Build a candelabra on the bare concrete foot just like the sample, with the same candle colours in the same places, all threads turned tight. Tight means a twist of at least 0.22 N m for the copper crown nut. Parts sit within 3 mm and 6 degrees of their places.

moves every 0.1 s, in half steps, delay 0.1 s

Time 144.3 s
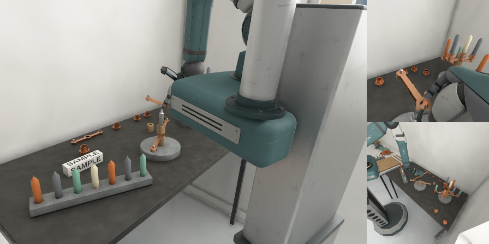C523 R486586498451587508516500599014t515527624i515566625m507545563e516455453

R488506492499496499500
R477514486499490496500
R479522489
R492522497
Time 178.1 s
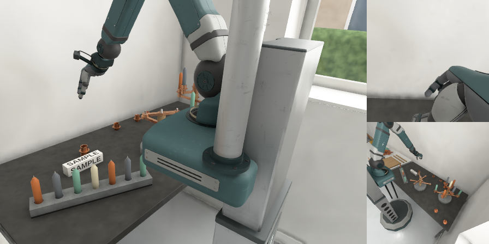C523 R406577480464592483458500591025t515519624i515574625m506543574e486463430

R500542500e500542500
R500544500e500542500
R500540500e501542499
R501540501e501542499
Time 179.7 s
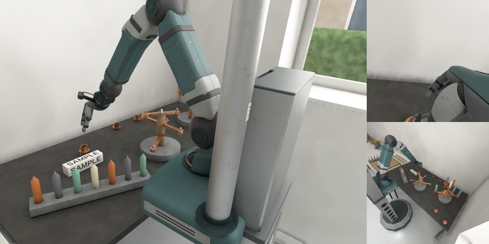C523 R406610480464592483458500591025t515519624i515574625m506543574e487498429

hold
hold
hold
R499510499505492493500
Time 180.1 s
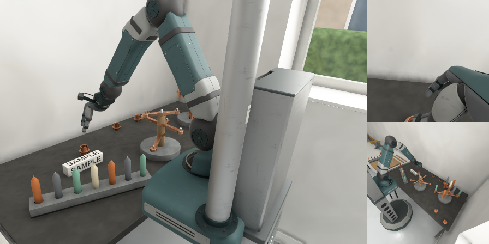C523 R406611480464592483458500591025t515519624i515574625m506543574e487498429

R496520498506484486500
R493526495511476482500
R493528495512472481500
R493528495512472481500
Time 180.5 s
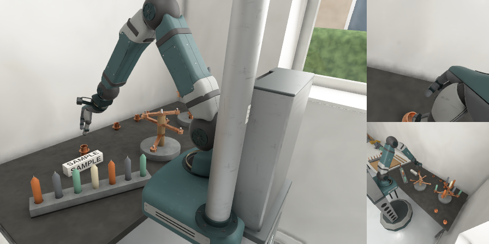C523 R405614480473595484448500586025t515519624i515574625m506543574e485500431

R493528495514472482500
R493526495515470484500
R493526495514470485500
R493524495513474488500
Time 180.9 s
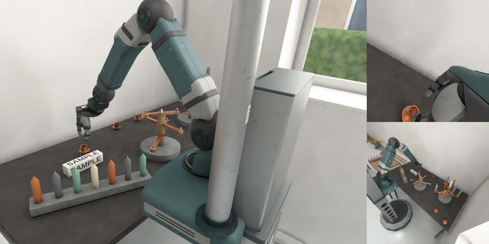C523 R404621479490599491430500571025t515519624i515574625m506543574e481503432

R495522494512476489500
R496518496510480491500
R497514497510484493500
R499508499506490497500
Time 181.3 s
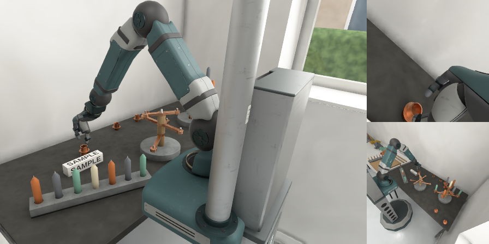C523 R404625479499600498419500558025t515519624i515574625m506543574e477505433

hold
hold
R503518500
R506536500
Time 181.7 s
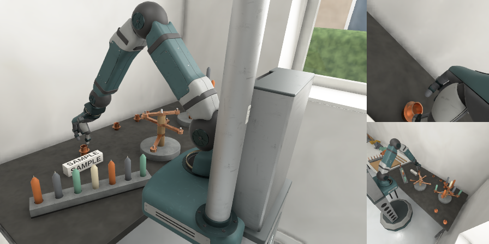C523 R404626479500600500417500556025t515519624i515574625m506543574e477506434

R506538500
R503530500
R501516501
hold
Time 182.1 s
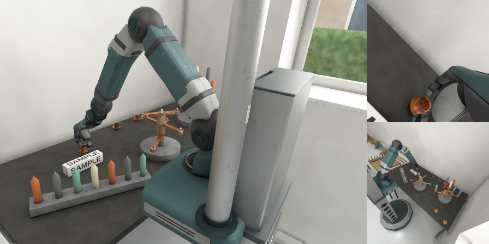C523 R405633479500600500417500556025t515519624i515574625m506543574e474509436

hold
Rt500505500i500495500
hold
Ri500495500
Rt500504500i500495500
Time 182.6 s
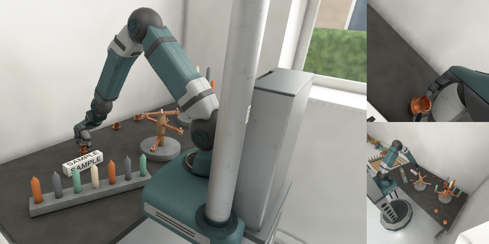C523 R405633479500600500417500556020t515522624i516571625m506543574e473509436

Ri500495500
Rt500504500i499500500
Rt500504500i500501500
Rt500504500
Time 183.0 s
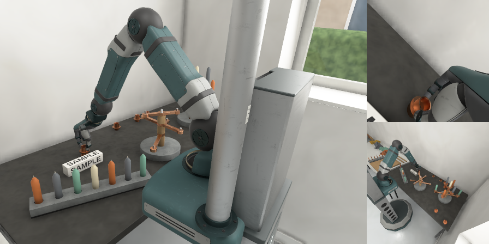C523 R404633479500600500417500556015t515526624i515567626m506543574e473509436

R500500500t500502499i500495499
Rt500506498i501489498m500500497
Rt501511497i502485496
Rt501512497m500500497
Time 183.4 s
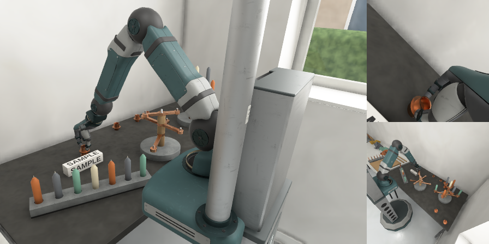C523 R405633479500600500417500556013t515528624i515567625m507544574e473509436

Rt501513497m500500497
Rm500500497
Rm500500497
Ri501488497m500500497
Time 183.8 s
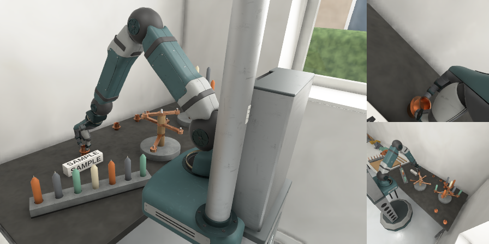C523 R404633479500600500417500556012t515528624i516565625m507544569e473510436

hold
R503494500m500500497
R510466502500502500500
R517434504500504500500m500500497
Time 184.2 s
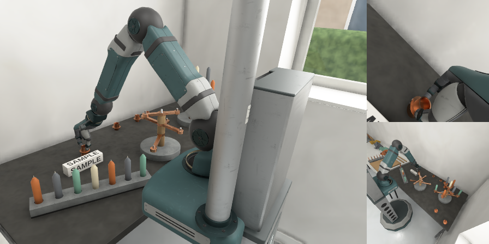C523 R405632479500600500417500556012t515528624i515566625m507544566e474509436

R528408507500506500500
R538398509500506500500
R542394511500506500500m500501499
R545394511499508499500
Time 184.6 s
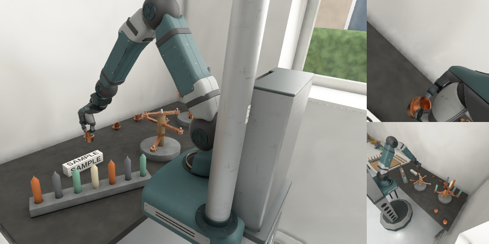C523 R411614480499600500420499560012t515528624i515565625m507544564e485500430

R545394511499508499500
R545396511499508499500
R549398512500508500500
R556402514500510500500
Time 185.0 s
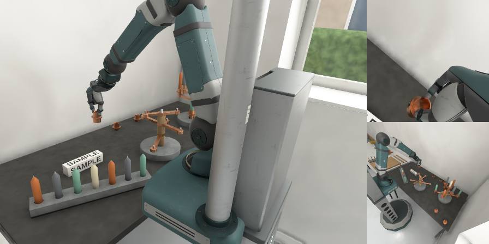C523 R420592482500600500423500564012t515528624i515566625m507545563e500491421

R570416518500512500500
R585434523499516499500
R599458526499520499500
R608478527499522499500
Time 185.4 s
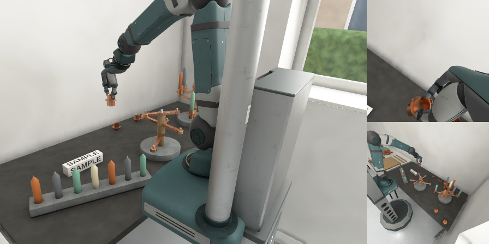C523 R436576486499600500430500572012t515528624i515566625m507545563e514487412

R612494529500524500500
R612502529501526499500
R613508530500526500500
R609510528499526499500
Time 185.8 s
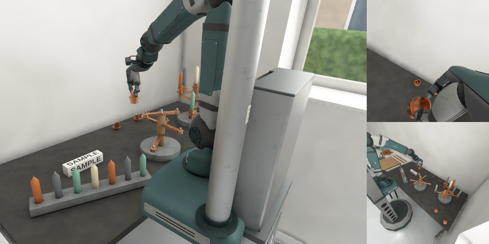C523 R455574490499600500442500582012t515528624i515566625m507545563e522486403

R599512526499526499500
R588512523501522499500
R571510519501518499500
R556508514500514497500
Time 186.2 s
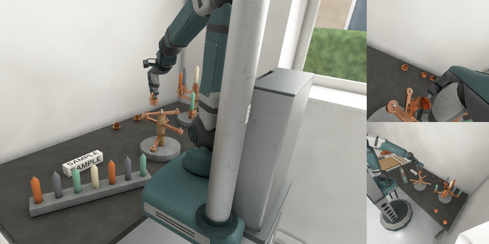C523 R476577495499600500459500591012t515528624i515566625m507545563e525486398

R533504510499508499500
hold
R505500503
hold
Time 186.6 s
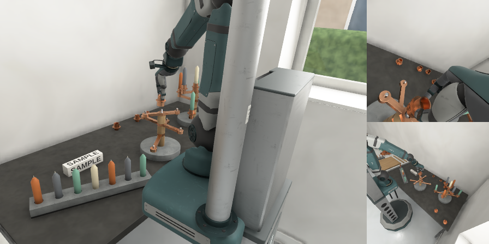C523 R482578496500600499464500593012t515528624i515566625m507545563e525486397

hold
hold
hold
R503498500
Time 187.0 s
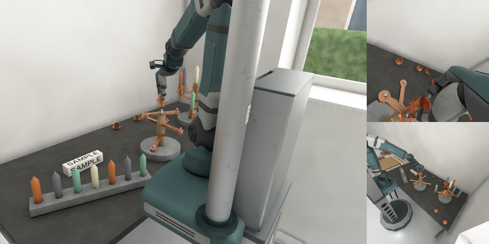C523 R482578496500600500464500593012t515528624i515566625m507545563e525486397

hold
hold
hold
R500500500
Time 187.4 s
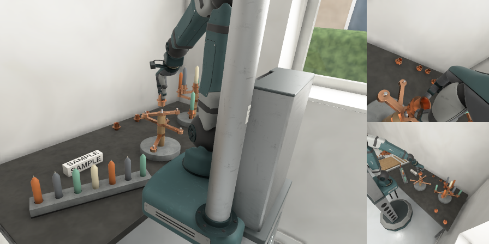C523 R482578496500600500464500593012t515528624i515566625m507545563e525486397

R501504501
R501508501
R503510500
R503510500501502501500
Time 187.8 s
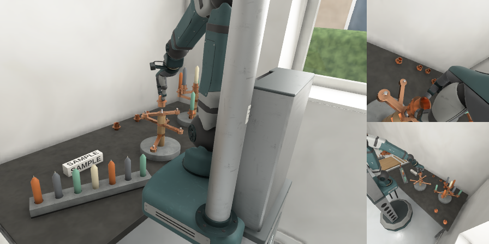C523 R482579496500600500464500593012t515528624i515566625m507545563e524486398

R503510500t500512497
R501510501500500500500
R500512500
R500512500
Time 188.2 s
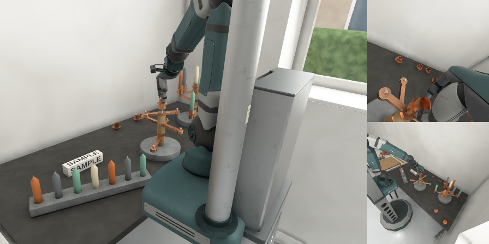C523 R483582497500600500465500594012t515528624i515566625m507545563e524486399

R501510499
R500510500
R500508500
hold
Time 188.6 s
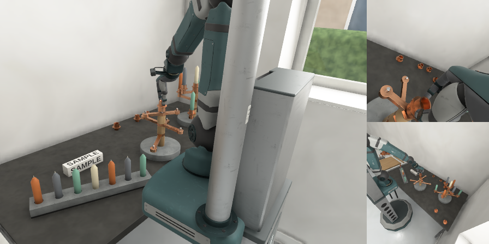C523 R483584496500600500464500593012t515528624i515565625m507545563e523486400

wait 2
Rt500502499i500498499m500500501
Rt500496500i500504500m500500502
Rt498496500i501505500m500500503
Rt492498500i507503500m500500503
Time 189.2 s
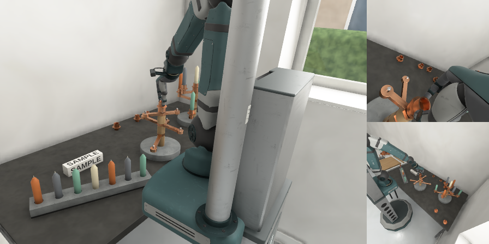C523 R483584496500600500464500593016t516525624i515567625m507545564e523486400

Rt487502500i513498500
Rt485507500i515493500m500500502
Rt489508500i510492500
Rt496508500i503492500m500500502
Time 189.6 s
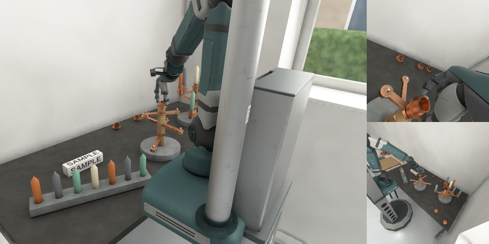C523 R483584496500600500464500593013t501527625i530565626m507545567e523486400

Rt503508500i497492499
Rt506508499i495492498
Rt507505500i496495499
Rt507503500i496496499
Rt508503500i495497499m500500501
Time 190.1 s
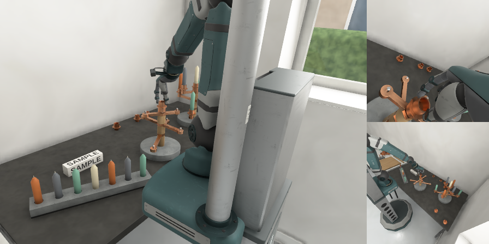C523 R483584496500600500464500593003t500534624i529559626m507545569e523486400

Rt509502499i494497498
Rt511502499i493497498
Rt512503499i492497498
Rt513504499i493496498
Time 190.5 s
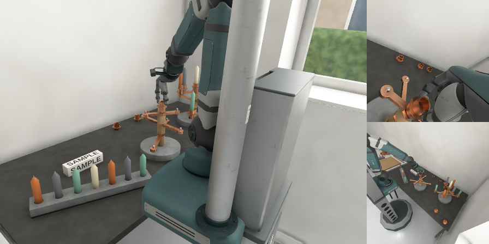C523 R483584496500600500464500593008t504530624i524563626m507545569e523486400

Rt511506499i494495498
Rt510507498
Rt506500500i498501500
Rt504497500i499504500
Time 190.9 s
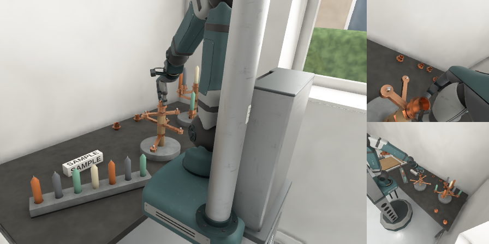C523 R483584496500600500464500593013t513527625i516565625m507545570e523486400

R500500500t502496500i499504500
Rt496497500i503503500
Rt488501500i510499500
Rt484505500i516495500
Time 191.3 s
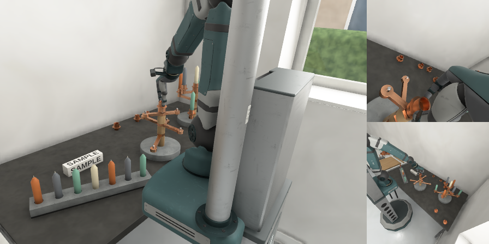C523 R483584496500600500464500593018t516524625i515569625m507545570e523486400

Rt485508500i514492500
Rt493508499i507492499
Rt501509499i499492499
Rt506509499i495492499
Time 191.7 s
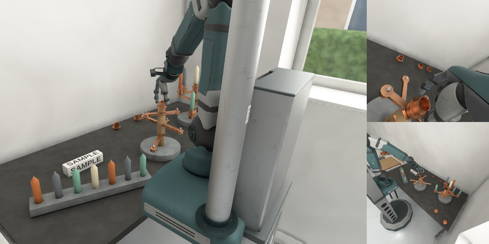C523 R483584496500600500464500593011t499528625i531564626m507545570e523486400

Rt507505500
Ri496495499
Rt507503500i496496498
Rt508503499i494497498
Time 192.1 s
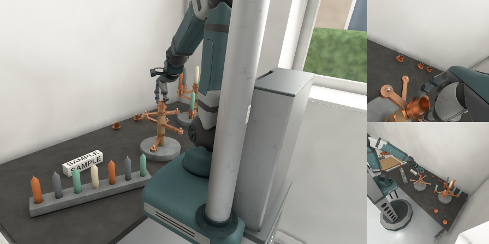C523 R483584496500600500464500593004t501533624i529560626m507545570e523486400

Rt510502499i493497498
Rt511503499i492497498
Rt512504499i493496498
Rt512505498i494495498
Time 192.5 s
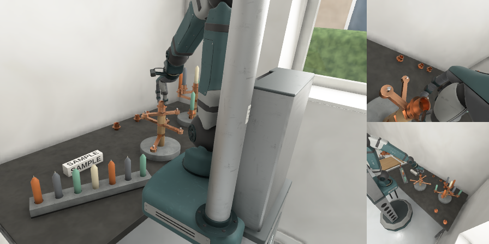C523 R483584496500600500464500593010t505529624i523563626m507545570e523486400

Ri496494498
Rt507500500i497500500
Rt504498500i498502500
Rt503496500i499504500
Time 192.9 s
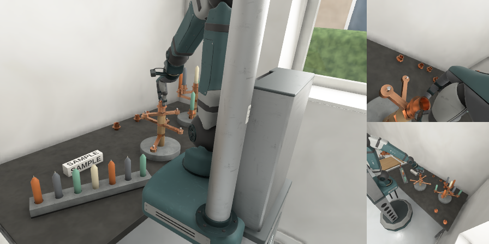C523 R483585496500600500464500593014t515526624i515566626m507545570e523486400

Rt499497500i501503500
Rt492499500i508501500
Rt485504500i514497500
Rt483508500i515493500
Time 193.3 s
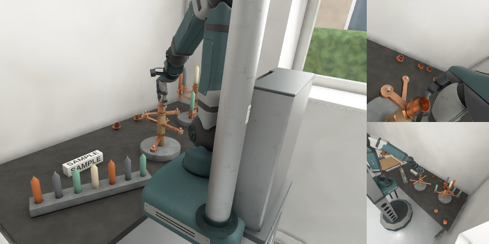C523 R483584496500600500464500593019t512523624i520569626m507545570e523486400

Rt489509500i510492500
Rt497509499i502492499
Rt505509499i497492498
Rt507508499i495492498
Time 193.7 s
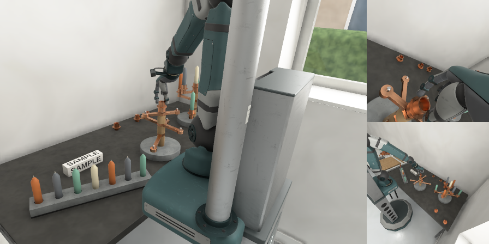C523 R483584496500600500464500593004t499533624i531560625m507545570e523486400

Rt507504500i496495499
Rt507503500i496496499
Rt508502500i495497499
Rt509502499i493497498
Rt511502499i493498498
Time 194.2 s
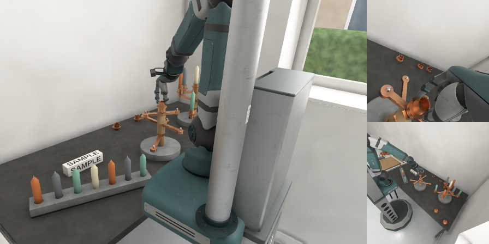C523 R483584496500600500464500593004t501533624i529560626m507545570e523486400

Rt512503499i492497498
Rt512505499i493496498
Rt511506499i494494499
Ri497494499
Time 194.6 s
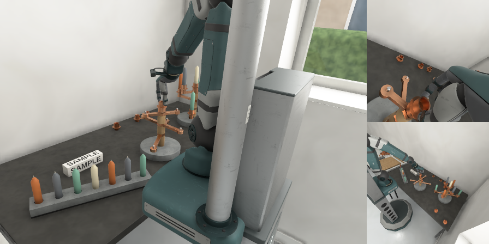C523 R483584496500600500464500593012t509528624i519565625m507545570e523486400

Rt506499500i498501500
Rt504496500i499504500
Rt502496499
Rt495498499i505502499
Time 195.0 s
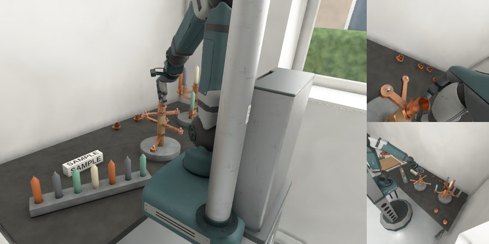C523 R483584496500600500464500593015t515526625i515566626m507545570e523486400

Rt487502500i512498500
Rt483506500i516494500
Rt486509500i512492500
Rt494509500i505492499
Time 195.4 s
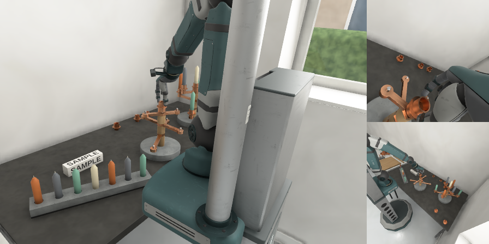C523 R483584496500600500464500593016t505525625i526567626m507545570e523486400

Rt502509500i498492499
Rt506508500i495492499
Rt507505500i496495499
Rt507504500i496496499
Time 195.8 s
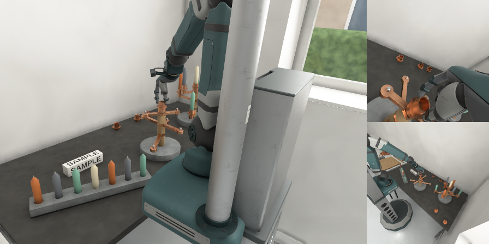C523 R483584496500600500464500593003t500533625i530559625m507545570e523486400

Rt507503499i495497498
Rt508502499i494497498
Rt510502499i493497498
Rt511503499i493497498
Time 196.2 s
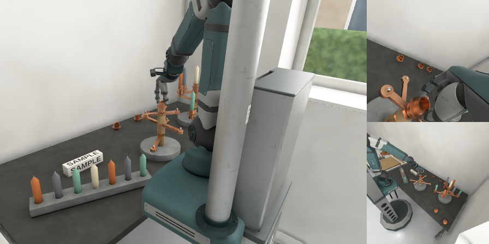C523 R483584496500600500464500593006t502532624i526561626m507545570e523486400

Rt512504499i493496498
Rt512506498i494495498
hold
Rt506500500i497500500
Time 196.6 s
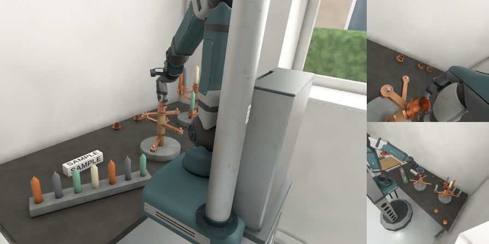C523 R483585496500600500464500593013t511527625i518565625m507545570e523486400

Rt505497500i499503500
Rt504496500i499504500
R500500500t498497500i502503500
Rt490500500i509500500
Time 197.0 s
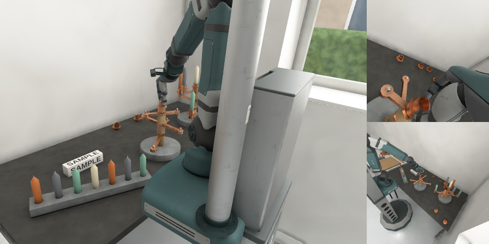C523 R483584496500600500464500593017t517524624i515568625m507545570e523486400

Rt484505500i515496500
Rt484508500i515493500
Rt491509500i508492500
Rt499509499i501492499
